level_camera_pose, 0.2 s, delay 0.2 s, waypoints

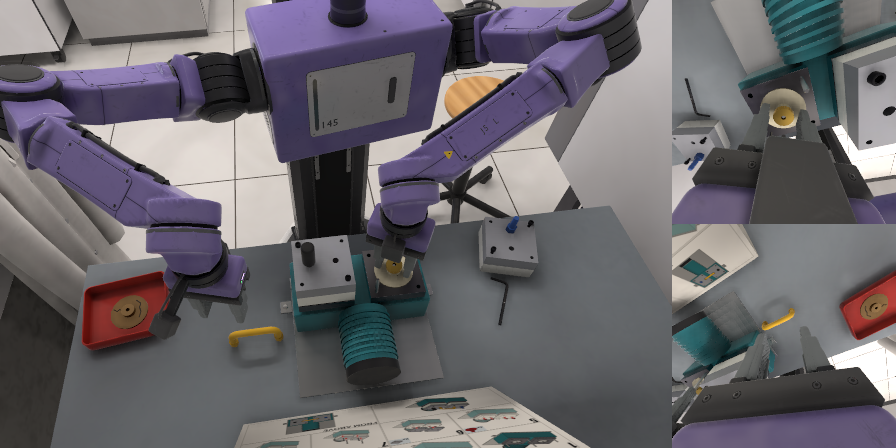R -172 627 296, 0 100 0, -99 0 15, 44. L 96 687 408, 0 100 0, -93 0 38, 40. Base. Camera 807, -1 81 58, 100 1 0
R457657324500600500401500515044 L524672352500600500407500538040 B500500500

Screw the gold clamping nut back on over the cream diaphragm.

R457657324501600500401501515044 L524671352500600500427500432040
